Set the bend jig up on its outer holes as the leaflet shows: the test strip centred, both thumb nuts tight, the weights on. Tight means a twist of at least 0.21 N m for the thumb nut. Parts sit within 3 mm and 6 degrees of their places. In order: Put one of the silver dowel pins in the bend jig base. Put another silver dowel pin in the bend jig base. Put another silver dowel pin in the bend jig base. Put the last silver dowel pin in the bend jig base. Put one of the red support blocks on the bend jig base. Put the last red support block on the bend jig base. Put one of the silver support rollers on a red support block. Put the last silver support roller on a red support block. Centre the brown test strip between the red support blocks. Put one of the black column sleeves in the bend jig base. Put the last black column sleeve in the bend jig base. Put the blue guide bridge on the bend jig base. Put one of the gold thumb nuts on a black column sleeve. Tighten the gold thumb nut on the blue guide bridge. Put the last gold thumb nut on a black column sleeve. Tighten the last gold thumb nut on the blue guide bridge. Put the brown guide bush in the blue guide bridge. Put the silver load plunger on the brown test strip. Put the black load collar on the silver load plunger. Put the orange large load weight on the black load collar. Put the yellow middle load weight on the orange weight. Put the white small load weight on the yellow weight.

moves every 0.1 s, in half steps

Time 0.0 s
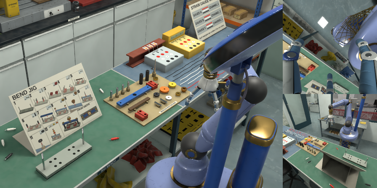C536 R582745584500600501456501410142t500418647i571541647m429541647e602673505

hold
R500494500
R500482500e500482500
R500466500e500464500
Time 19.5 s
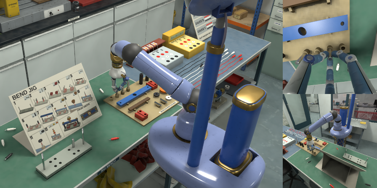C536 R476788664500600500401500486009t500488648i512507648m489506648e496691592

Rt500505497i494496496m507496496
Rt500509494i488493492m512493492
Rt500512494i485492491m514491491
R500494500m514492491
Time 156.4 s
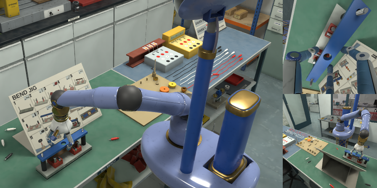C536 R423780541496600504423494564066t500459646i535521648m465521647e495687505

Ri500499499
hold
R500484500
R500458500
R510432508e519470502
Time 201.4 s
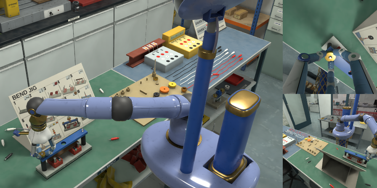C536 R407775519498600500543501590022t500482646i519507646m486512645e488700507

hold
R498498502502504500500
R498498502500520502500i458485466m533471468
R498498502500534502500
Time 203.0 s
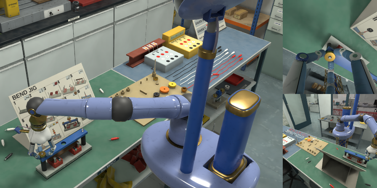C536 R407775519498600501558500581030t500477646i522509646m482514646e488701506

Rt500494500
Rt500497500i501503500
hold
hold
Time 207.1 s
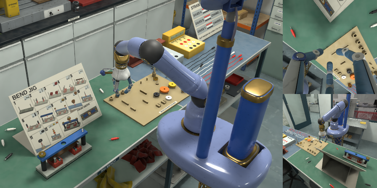C536 R482765625499600501535500594040t500471646i524514646m476514646e515669558

hold
hold
hold
hold
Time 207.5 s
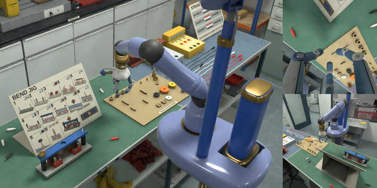C536 R482765626499600501535500594040t500471646i524514646m476514646e515669558

R515504523500498500500
R532512550500494500500
R550520577500488500500
R560522593500484498500e488510574
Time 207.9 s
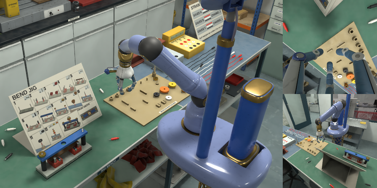C536 R486767633499600500532500595040t500471646i524514646m476514646e514669566

R566524600500480498500e488514583
R568526604502478500500e493516590
R571526605502476500500e501518594
R568526604500476500500e505524597
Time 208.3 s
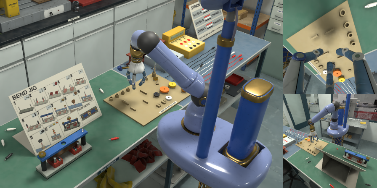C536 R502774657499600500515500599040t500471646i524514646m476514646e512672586

R568526604500474500500e512528598
R569526605502474500500
R569526605502474498500
R569526605502474498500
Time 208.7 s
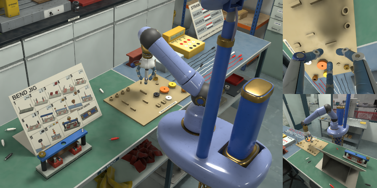C536 R517779680500600499495501600040t500471646i524514646m476514646e516680607

R566526604502476500500e533546593
R566526604502478502500e539552590
R564526600502482500500
R557526592502486500500
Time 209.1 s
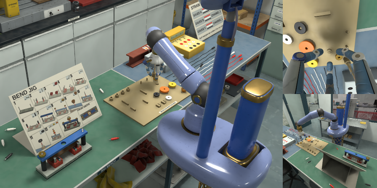C536 R532785702500600499479501598040t500471646i524514646m476514646e525691627

R542530566502490502500
R523532538502494502500
R508520517
hold
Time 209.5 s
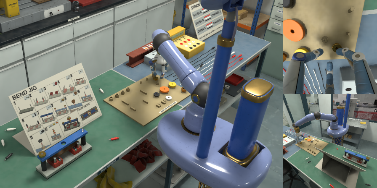C536 R538791712500600499474501597040t500471646i524514646m476514646e531699636

R500500500
hold
hold
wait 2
Ri516509501
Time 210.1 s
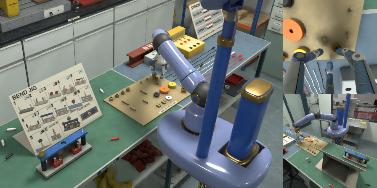C536 R538791712500600500475500597040t500471646i524514646m476514646e531699636

Ri517510501
Ri517510501
Ri514509499
hold
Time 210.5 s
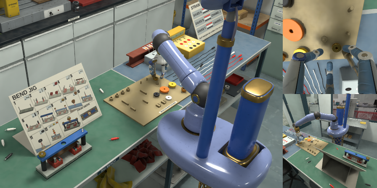C536 R538791712500600500475500597054t500471646i542524648m476514646e531699636

hold
hold
hold
hold
R500516500
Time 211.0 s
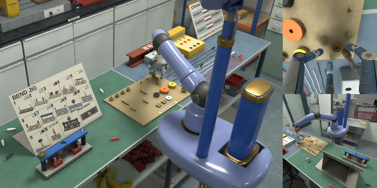C536 R538791712500600500475500597059t500471646i548528647m476514646e531699636

R502530500500498498500
R502532500
R502526498
R502516498
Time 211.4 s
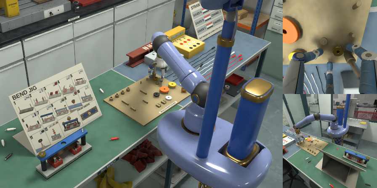C536 R538797712501600500474500596059t500471646i548528647m476514646e531702637

R500506500
hold
hold
hold
Ri482489500
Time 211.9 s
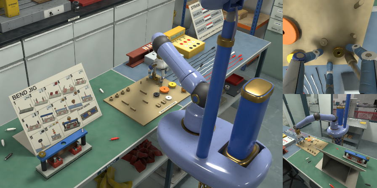C536 R538798712500600500474500596059t500471646i548528647m476514646e531702637

Ri484490501
Ri485491501
Ri486492500
Ri485492499
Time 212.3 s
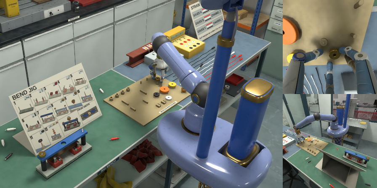C536 R538798712500600500474500596044t500471646i529517648m476514646e531702637

Ri488493499
Ri493496499
hold
hold
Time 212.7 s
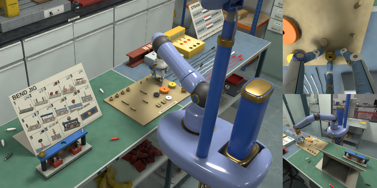C536 R538798712500600500474500596037t500471646i520512647m476514646e531702637

R500500502t500501501i498498500m501500501
R501500504502502502500t500504501i495497500m503498501
Rt500505500m504498500
R500500500t500506500i495497500m505497500
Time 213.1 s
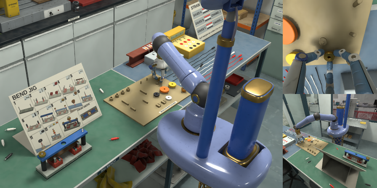C536 R538798712500600501475499597030t500475647i517510647m478512647e531702638

Rt500506500i494497500m505497500
Rt500506500m505498500
Rt500503498i495497497m504498498
Rt500508496i488493493m510494495
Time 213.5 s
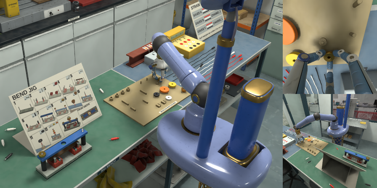C536 R538798712500600501475499597026t500478647i515509648m480511647e531702637

Rt500513493i482489488m516490490
Rt500515493i481489488m518490490
hold
Rt500510496i487493493m512494495
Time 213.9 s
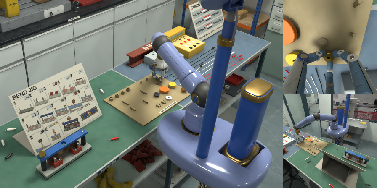C536 R538799712500600501475499597023t500479646i514508647m481510646e531702637

R500494498
R494474491500496500500
R487454478498488500500e484468475
R467456446498474500500
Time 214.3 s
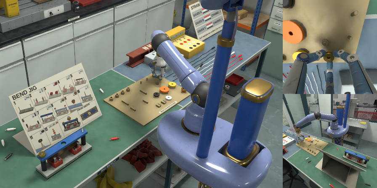C536 R536792709499600500468499595024t500479646i514508647m481511646e530698635

R448468415500458498500i487492492m514493493
R436476398500446498500t500512495i485491491m515492492
R433478392498440498500t500513494i483490490m517491491
R432480390498432498500t500514494i482489489m517490491
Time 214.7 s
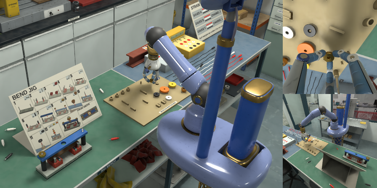C536 R524788690500600501438499578023t500479646i514508647m481511646e522683619

R432480390498426498500e486442421
R432480390498420498500e491448424
R433480392498416498500
R433482394498414498500
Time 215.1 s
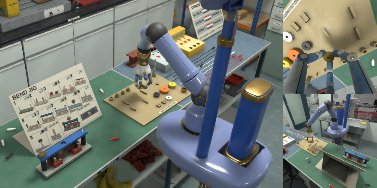C536 R508783664499600501403499523023t500479646i514508647m481511646e521670603

R434482396498412498500
R436482396498412498500
R436480398498412498500e512472446
R437480401498414498500
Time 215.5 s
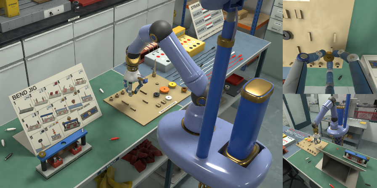C536 R494779642500600501409500459023t500479646i514508647m481511646e524662590

R436482400498414498500
R437482401498412498500
R439482401498412498500
R436480400498414500500
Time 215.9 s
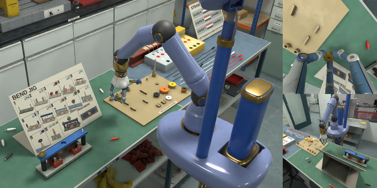C536 R481775620500600500453500412023t500479646i514508647m481511646e527658582

R434480398498414500500e500494465
R433480394500414500500
R433482392500416500500
R433480394498422500500
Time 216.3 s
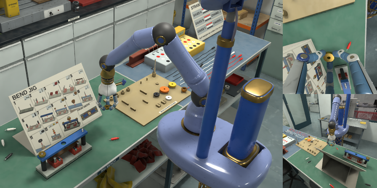C536 R466771597500600500515500401023t500479646i514508647m481511646e527658575

R433480394498426500500
R433480394498430500500e479514470
R433480392498436500500
R436482396498444500500
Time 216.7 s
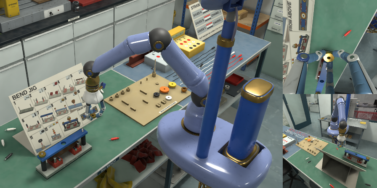C536 R452766574501600500561499421023t500479646i514508647m481511646e522661569

R442486406498454500500
R458502434500468502500
R477516460500482502500
R490514484
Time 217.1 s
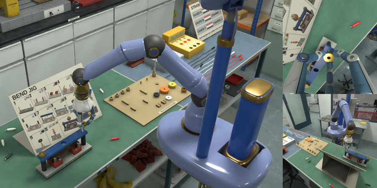C536 R444767562501600500576500435023t500479646i514508647m481511646e516666564

R497504495498498500500
hold
hold
R500500502
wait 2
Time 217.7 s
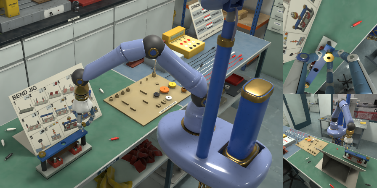C536 R444767561500600500577499436023t500479646i514508647m481511646e516667564

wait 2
R500506500498500502500
R498512500495500505500
R498512502
R500508502
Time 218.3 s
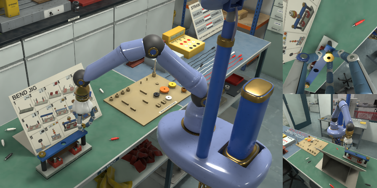C536 R443769561498600497577500436023t500479646i514508647m481511646e516667566

R500510500t500510496i488493494m512493495
R500512500
R500518500i487492493m512493494
R502520500i487493493
